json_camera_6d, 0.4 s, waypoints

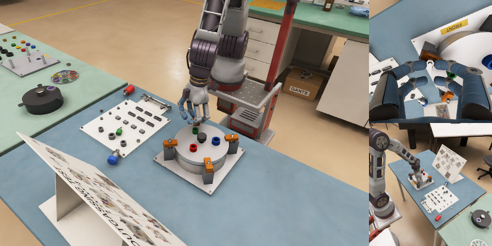R 24 -10 906, -14 80 58, 55 55 -63, 12, tips 18 -14 131, 18 14 131, -18 14 131, -18 -14 131. Base. Camera 665, 2 -77 -64
{"arm": {"position": [0.024, -0.010, 0.906], "rotation": [0.821, -0.236, 0.521, 0.555, 0.547, -0.627], "gripper": 0.012, "thumb": [0.018, -0.014, 0.131], "index": [0.018, 0.014, 0.131], "middle": [-0.018, 0.014, 0.131], "ring": [-0.018, -0.014, 0.131]}, "base": [0.000, 0.000, 0.000]}

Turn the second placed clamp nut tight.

{"arm": {"position": [0.036, -0.003, 0.900], "rotation": [0.210, -0.518, 0.829, 0.976, 0.155, -0.150], "gripper": 0.012, "thumb": [0.018, -0.015, 0.131], "index": [0.018, 0.013, 0.130], "middle": [-0.018, 0.006, 0.131], "ring": [-0.018, -0.006, 0.131]}, "base": [0.000, 0.000, 0.000]}
